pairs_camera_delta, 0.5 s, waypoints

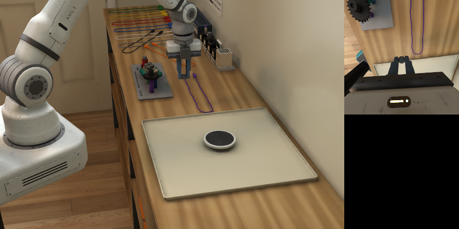R 40 -137 1662, 2 87 50, 99 -9 12, 17. Base. Camera 837, -1 -87 -49

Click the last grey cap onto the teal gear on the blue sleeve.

position x=-84 y=-57 z=+111 rotation rx=+0.3 ry=-0.8 rz=+0.3 grip=-8 | base forward=+0 left=+0 turn_left=+0.0
